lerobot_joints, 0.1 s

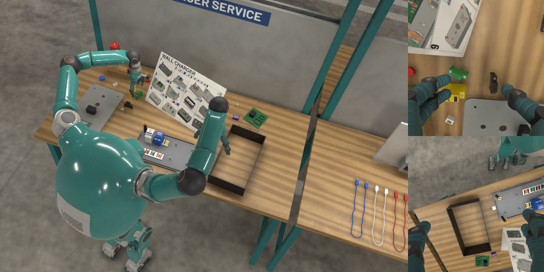R joints 26 147 4 105 -31 94 109, 283 -338 419, 0 0 -100, 0 100 0, 126, tips 0 -75 146, 12 74 147, -12 74 147. L joints 88 65 -74 88 -85 86 -123, 519 269 124, 0 -1 -100, -96 -27 0, 71, tips 0 45 145, 12 -43 146, -12 -43 146. Torso joints 478. Base. Camera -547 -723 1737, 52 27 -81, 55 -83 8
{"right_j1.pos": 25.9, "right_j2.pos": 146.5, "right_j3.pos": 4.1, "right_j4.pos": 105.2, "right_j5.pos": -30.6, "right_j6.pos": 94.5, "right_j7.pos": 109.2, "right_grip.pos": 100, "right_thumb_x.pos": 0.0, "right_thumb_y.pos": -74.9, "right_thumb_z.pos": 145.6, "right_index_x.pos": 11.5, "right_index_y.pos": 73.6, "right_index_z.pos": 146.7, "right_middle_x.pos": -11.5, "right_middle_y.pos": 73.6, "right_middle_z.pos": 146.7, "left_j1.pos": 88.0, "left_j2.pos": 65.0, "left_j3.pos": -73.6, "left_j4.pos": 88.1, "left_j5.pos": -84.9, "left_j6.pos": 86.2, "left_j7.pos": -122.6, "left_grip.pos": 57, "left_thumb_x.pos": 0.0, "left_thumb_y.pos": 45.1, "left_thumb_z.pos": 145.5, "left_index_x.pos": 11.5, "left_index_y.pos": -43.4, "left_index_z.pos": 146.5, "left_middle_x.pos": -11.5, "left_middle_y.pos": -43.4, "left_middle_z.pos": 146.3, "t1.pos": 478.0, "forward.pos": 0.0, "left.pos": 0.0, "turn_left.pos": 0.0}

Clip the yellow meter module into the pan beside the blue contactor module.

{"right_j1.pos": 25.9, "right_j2.pos": 146.5, "right_j3.pos": 4.1, "right_j4.pos": 105.1, "right_j5.pos": -30.6, "right_j6.pos": 94.5, "right_j7.pos": 109.2, "right_grip.pos": 100, "right_thumb_x.pos": 0.0, "right_thumb_y.pos": -74.9, "right_thumb_z.pos": 145.6, "right_index_x.pos": 11.5, "right_index_y.pos": 73.6, "right_index_z.pos": 146.8, "right_middle_x.pos": -11.5, "right_middle_y.pos": 73.6, "right_middle_z.pos": 146.8, "left_j1.pos": 87.0, "left_j2.pos": 65.3, "left_j3.pos": -73.5, "left_j4.pos": 79.6, "left_j5.pos": -85.0, "left_j6.pos": 86.4, "left_j7.pos": -131.7, "left_grip.pos": 57, "left_thumb_x.pos": 0.0, "left_thumb_y.pos": 45.5, "left_thumb_z.pos": 145.0, "left_index_x.pos": 11.5, "left_index_y.pos": -44.1, "left_index_z.pos": 146.4, "left_middle_x.pos": -11.5, "left_middle_y.pos": -43.5, "left_middle_z.pos": 146.3, "t1.pos": 478.0, "forward.pos": 0.1, "left.pos": 0.0, "turn_left.pos": 0.0}
